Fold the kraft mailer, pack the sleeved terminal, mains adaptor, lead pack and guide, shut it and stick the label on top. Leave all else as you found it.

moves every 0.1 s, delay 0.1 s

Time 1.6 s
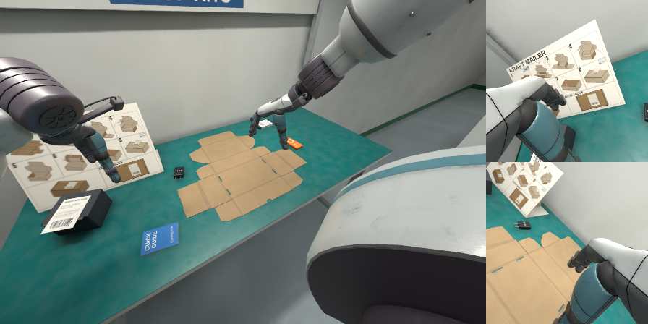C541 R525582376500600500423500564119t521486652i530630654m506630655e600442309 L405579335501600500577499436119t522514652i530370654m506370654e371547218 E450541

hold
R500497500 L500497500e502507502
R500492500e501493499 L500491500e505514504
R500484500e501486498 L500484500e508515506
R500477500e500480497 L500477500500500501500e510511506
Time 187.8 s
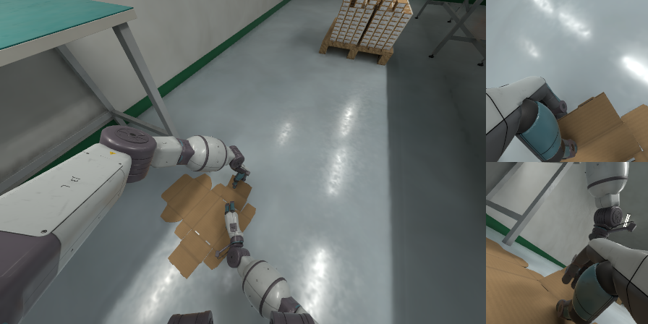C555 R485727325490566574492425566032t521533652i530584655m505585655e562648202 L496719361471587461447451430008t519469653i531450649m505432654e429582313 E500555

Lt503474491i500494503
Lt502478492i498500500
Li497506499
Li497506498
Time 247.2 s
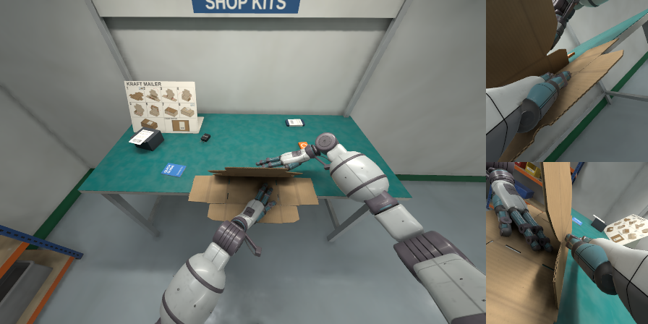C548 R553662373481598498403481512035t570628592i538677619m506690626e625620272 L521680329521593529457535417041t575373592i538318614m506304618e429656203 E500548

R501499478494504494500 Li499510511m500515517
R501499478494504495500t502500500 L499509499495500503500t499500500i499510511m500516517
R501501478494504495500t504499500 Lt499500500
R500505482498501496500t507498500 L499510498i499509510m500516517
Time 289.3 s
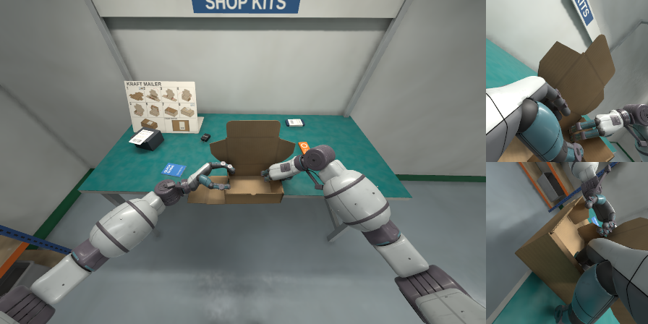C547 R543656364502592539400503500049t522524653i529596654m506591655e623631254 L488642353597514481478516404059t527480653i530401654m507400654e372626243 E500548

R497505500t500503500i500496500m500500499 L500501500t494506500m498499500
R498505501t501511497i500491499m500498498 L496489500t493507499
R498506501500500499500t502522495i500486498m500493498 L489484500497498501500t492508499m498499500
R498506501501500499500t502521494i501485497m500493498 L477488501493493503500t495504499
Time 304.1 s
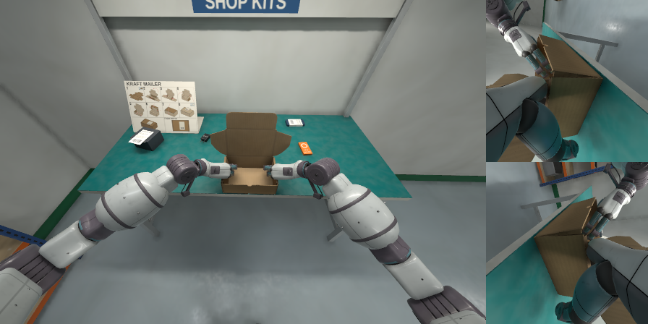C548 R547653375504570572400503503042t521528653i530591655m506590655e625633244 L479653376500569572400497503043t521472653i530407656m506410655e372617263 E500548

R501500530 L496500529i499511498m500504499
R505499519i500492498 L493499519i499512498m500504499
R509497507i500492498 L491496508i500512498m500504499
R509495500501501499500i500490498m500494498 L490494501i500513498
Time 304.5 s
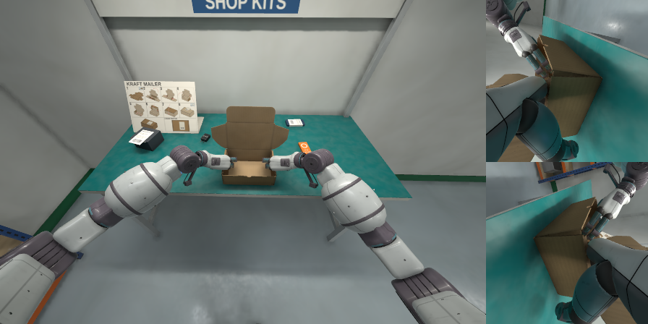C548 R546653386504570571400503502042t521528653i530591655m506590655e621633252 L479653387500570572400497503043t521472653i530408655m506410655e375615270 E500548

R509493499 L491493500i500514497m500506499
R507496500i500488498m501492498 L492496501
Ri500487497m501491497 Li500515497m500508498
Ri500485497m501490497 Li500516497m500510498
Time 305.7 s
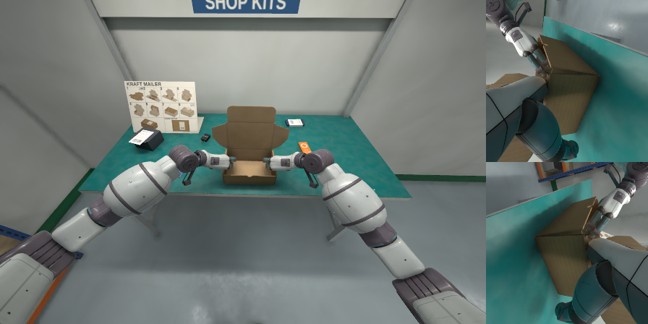C548 R547653386504569572400503503041t521528653i530590655m505589654e621633252 L478654387501569572400497504040t521472653i530411655m506412654e375615270 E500548

R505517501 L495514501i500516496
R506520501i500484497 L494517501i500515497m501508498
R506522501 L494520501m501507498
R506525501i500486497m501492497 L494522502i501513498
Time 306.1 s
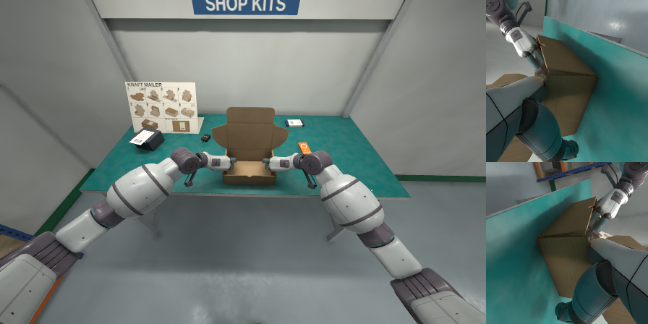C547 R546655387503569572400501503039t521528653i529586654m506587654e621634254 L479656389501569572400499503037t521472653i529414653m505414654e376617271 E500548

R506527502i501487497m501492498e497507491 L494524502m501505499
R506526502m501493498 L494524503i501511498
R507525503504500496500i501488497 Lm501504499
Ri501489498m500494499 Li500509498m501503499
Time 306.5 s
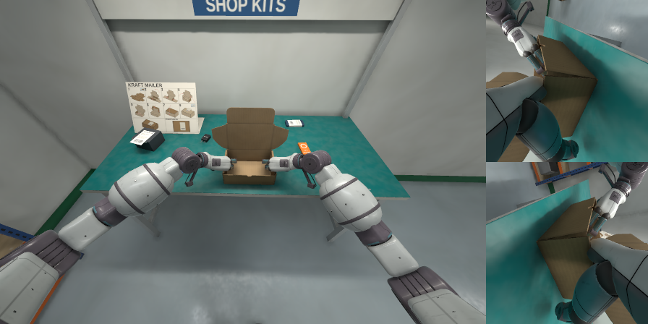C547 R546657388502573569400500503038t521528653i529586654m506586654e619634256 L479658389502572569400500503036t521472653i530416654m506415654e377617273 E500548

hold
Ri501490498m500495499 Li501508498m500502500
R506525504 L493523504i501507498m500501500
R506527504i500490498m501495499 L493526504
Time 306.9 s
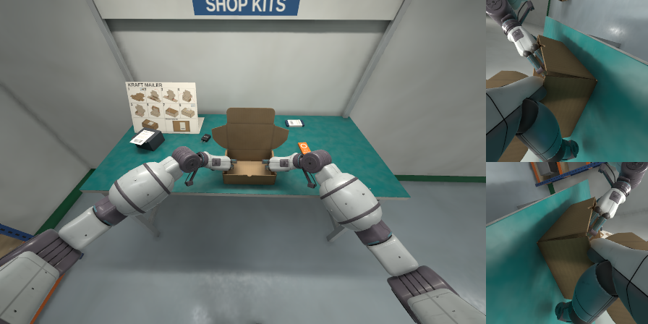C547 R546657387502574567400500504038t521528653i530586655m506586654e619634256 L479658389501573568400500502037t521472653i530415654m506414654e377616274 E500548

Ri500491498m501496499 L494527505i500506499m500501500
Lm499501500
Ri501492498m500496499 Li500505499m499500500
R506527505m500497499
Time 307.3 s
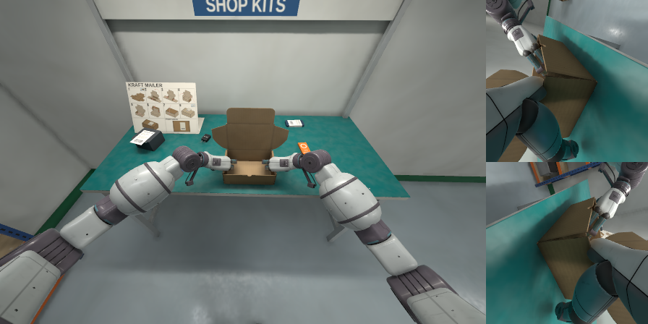C547 R546657387502575566400500504038t521528653i530586654m506587654e619634257 L479658389501575566400500502038t521472653i530415654m506414654e377617274 E500548

R506525505 L494524506i501504499
R502519505i500493498 L498517506m500499500
R497511506m500497499 L503509506i501503499
R493502506 L507501506
R491492505i500495499m500499500 L508490505i500500501
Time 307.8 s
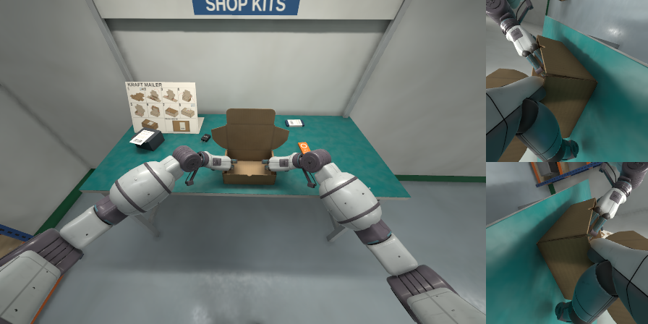C547 R545657387503575567400501504038t521528653i530585654m506586654e619634256 L480658388500574567400498502037t521472653i530417653m505413654e377617273 E500548

R491479502506500497500i500498500m500502501 L508476502504501501500i500497501m500499500
R494466495501500498500i500502501m500503501e499495507 L506465495500501501500i499495501
R497461488494500499500i500506501 L503460489495500501500
R498461485489500500500i500506501m500502500 L501460485490499500500
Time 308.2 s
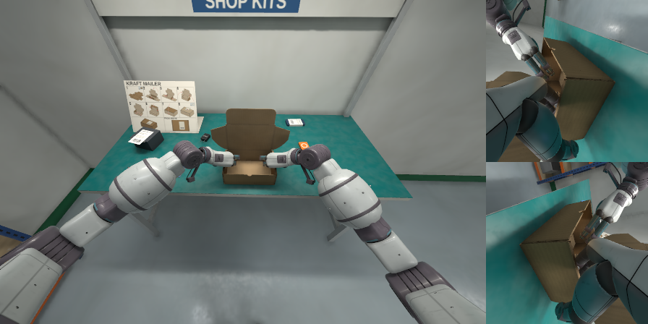C548 R542648386504572569400503503036t521528653i530581653m506586654e619633256 L483648387500572570400497503038t521472653i530415654m505412654e377615274 E500548

R500461484486501500500i500505501 L500460483486499500500
R501466484485501500500 L499465483484500500500i500499500
R500478489490500500500 L499478488489500500500
R500493495 L500493495
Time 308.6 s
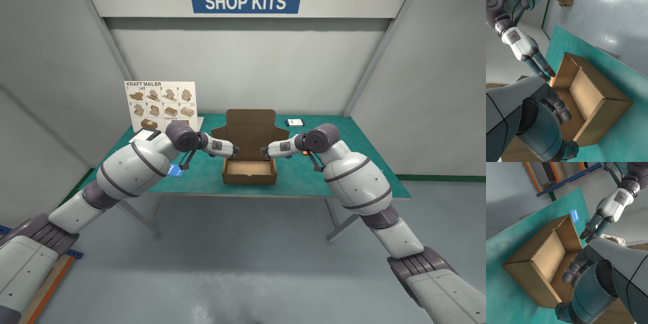C548 R542631379505582556400504503040t521528653i530588655m506588654e621627265 L482632380499582557400497503040t521472653i530412654m505412654e375607281 E500548

R500503498498500500500
L500502500499500500500
R501500499 L500499499
R502487493499501501500 L497486493499498499500
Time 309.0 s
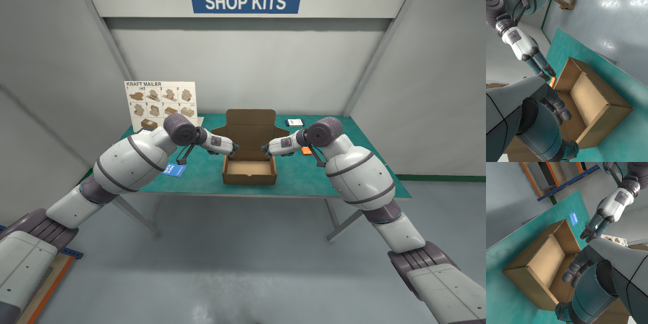C548 R542629378505584553400504503040t521528653i530588655m506588654e622625267 L482629379499584553400497503040t521472653i530412654m505412654e375606282 E500548

R504471487498504502500e505496501 L494469487498496498500
R506458489497508504500e502494507 L491457489497491496500
R507455495495512506500e499492513 L489454495495487494500
R511456501494514507500e499491515 L483456499494484493500
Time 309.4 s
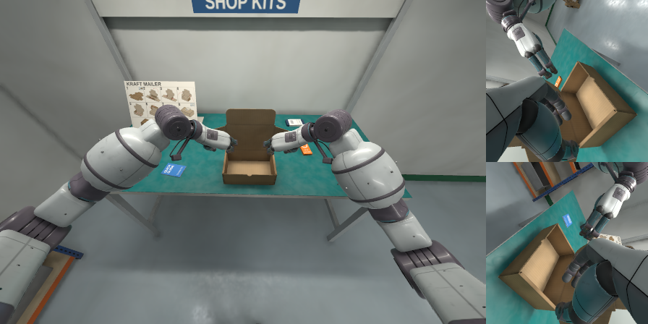C548 R543618374505586551400501509040t521528653i530588655m506588654e623623269 L480617375498586551400500496040t521472653i530412654m505412654e372602282 E500548

R515460502494515507500e500490514 L476459501493484493500
R520463501494515507500e503491510 L469463500494484492500
R525463500494516507500e506489508 L463464498494484492500
R529466499494516507500e508489505 L458468497494484493500
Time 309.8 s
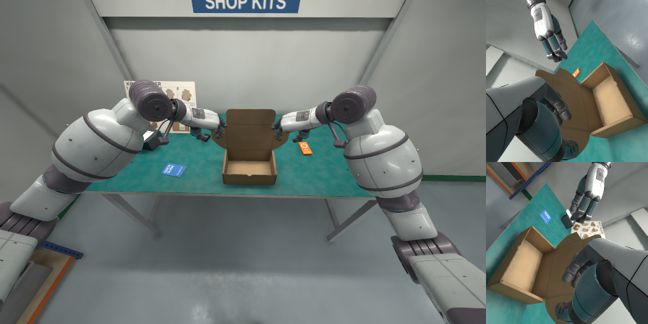C548 R550600374506590543405492530040t521528653i530588655m506588654e623619274 L470599375496590543404509473040t521472653i530412654m505412654e367597281 E500548

R532467499495515507500e509489504 L456469498495484493500
R534470500495515507500 L455472498495485493500
R535471500494515507500 L454473498494485494500
R534472500494516507500 L453474498494485494500
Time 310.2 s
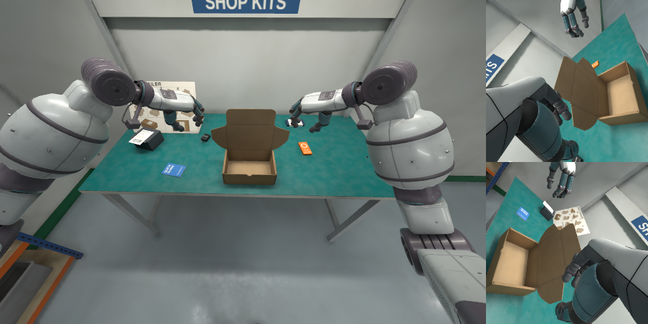C548 R565584373504594533417484554040t521528653i530588655m506588654e629613276 L450584373498594534416516449040t521472653i530412654m505411654e356587273 E500548

R533475500494516507500 L454476498494484493500
R530480500494515506500e506492502 L458480498494484493500
R526483500494515506500 L462482499494483493500e488489484
R521488501494515507500 L468487499494483493500
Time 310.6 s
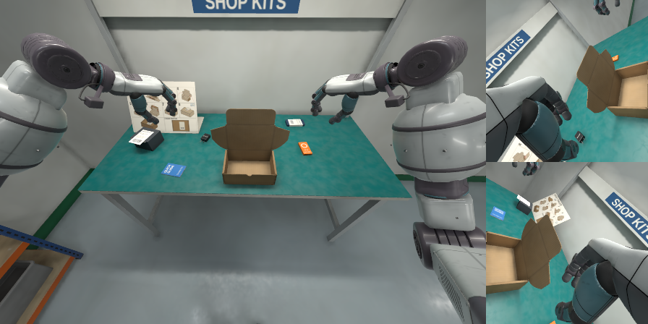C548 R577575372500597526431482570040t521528653i530588655m506588654e631610277 L433575372500597526429519432040t521472653i530412654m505411654e350582267 E500548

R518492501495516507500 L475492500494484493500
R513495501495516507500 L482496501494484493500
R508497501495514506500 L488498501495485494500
R504500501496509504500 L495499500497490496500
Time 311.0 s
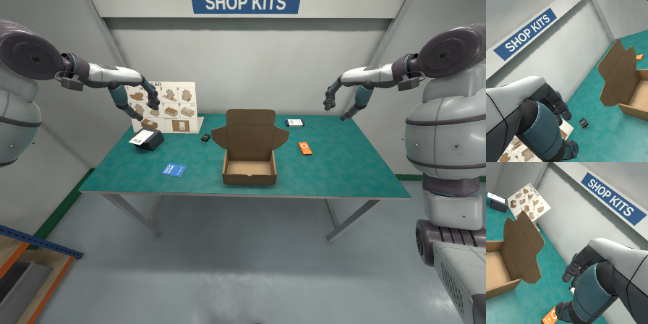C548 R584571372495598518451481585040t521528653i530588655m506588654e632609277 L422571372506598518450518415040t521472653i530412654m505411654e347579262 E500548

L499500500
R500501500
hold
hold
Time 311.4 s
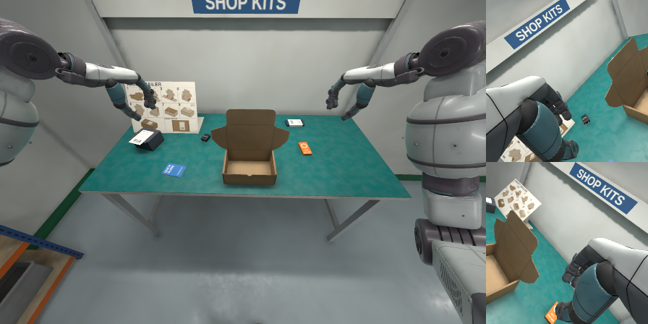C548 R585571372492598515459483590040t521528653i530588655m506588654e632609278 L421571372508598516458518411040t521472653i530412654m505411654e346579262 E500548

hold
R500500500
R499500499
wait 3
B502498500
B510493499
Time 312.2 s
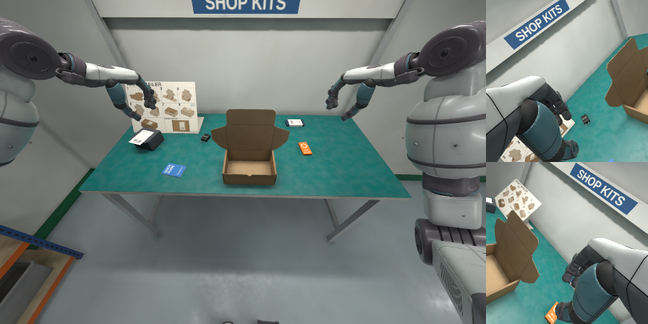C548 R585571372492598516459483589040t521528653i530588655m506588654e632609278 L421571372508598516458518411040t521472653i530412654m505411654e346579262 E500548

B521485498
R503503504500500500500 B531477497
B539471496
B544468495
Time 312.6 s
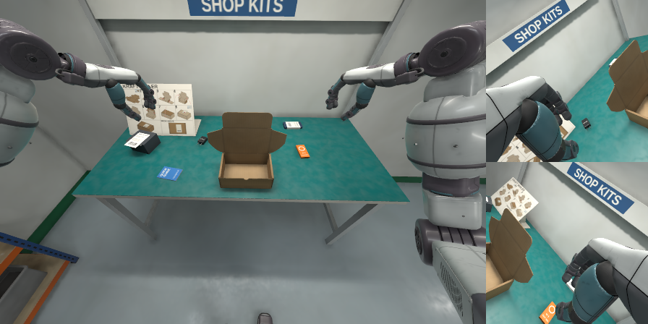C547 R585570372493598516459482589040t521528653i530588655m506588654e633609279 L421571372508598516458518411040t521472653i530412654m505412654e347579263 E500548

B546467495
B544468495
B539471496
B532477496
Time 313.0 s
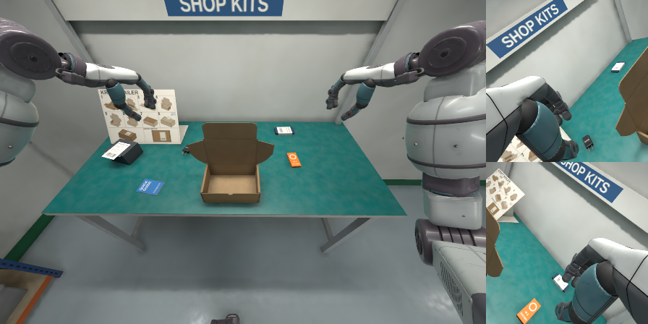C548 R585571372493598516459483589040t521528653i530588655m506588654e632609277 L421571372507598516458517411040t521472653i530412654m505411654e346579261 E500548

B523483497
B512491499
hold
hold
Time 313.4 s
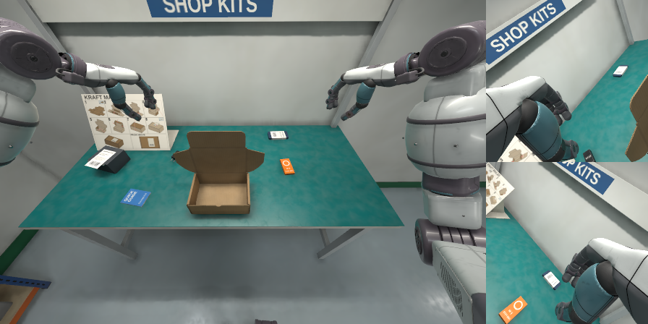C548 R585572372492599515459483589040t521528653i530588655m506588654e631609276 L421572372507599515458517411040t521472653i530412654m505411654e345579260 E500548

hold
hold
hold
hold
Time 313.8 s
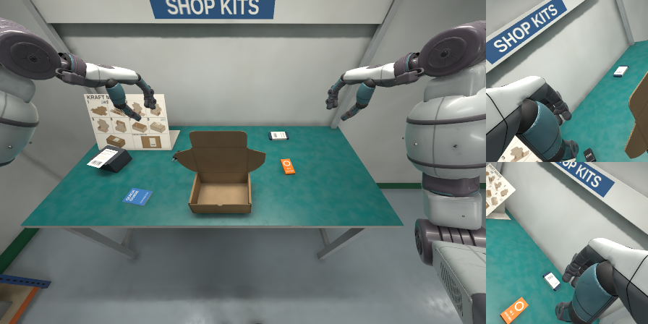C547 R585571372493598516459482589040t521528653i530588655m506588654e632609278 L421571372508598516458518411040t521472653i530412654m505412654e347579262 E500548

hold
hold
hold
hold
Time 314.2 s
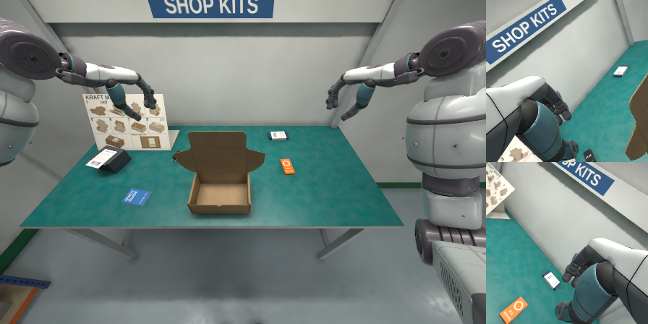C548 R585571372493598516459482589040t521528653i530588655m506588654e632609278 L421571372508598516458517411040t521472653i530412654m505411654e346579262 E500548

R495505518498505500500t500498500i500502500m500502500
R489509535496509499500t500494500i500505500m500505500
R484514546496509499500t500491500i500509500m500508500
R483516548497508499500t500489500i500510500m500510500
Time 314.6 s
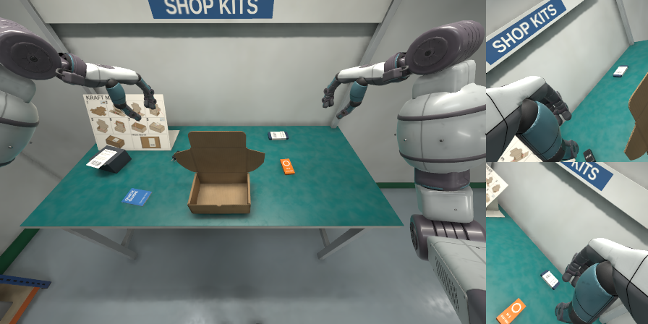C548 R583573379494599513464485592044t521526653i530590655m506590654e629607283 L421571372507598516458517411040t521472653i530412654m505411654e346579262 E500548

R484518548498506499500t500489500i500511500m500511500
R485518547499505499500t500489500i500511500m500511500
R486520547500505499500t500489500i499511500m500511500
R485521548500505499500t500489500i499511500m500511500
